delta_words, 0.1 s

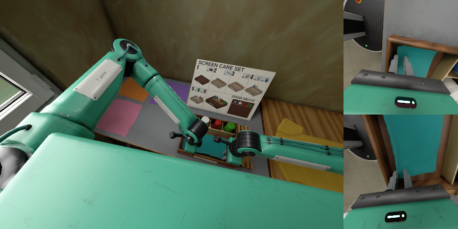R 273 613 135, -1 100 0, 26 0 96, 16. L 92 613 183, 0 100 0, 27 1 96, 16. Base. Head 12 57. Camera 656, 0 84 54, 100 0 0

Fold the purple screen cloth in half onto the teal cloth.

R up 27 away 6 open 3 L up 27 away 5 tipaway 0 open 3 B500500500 E500500
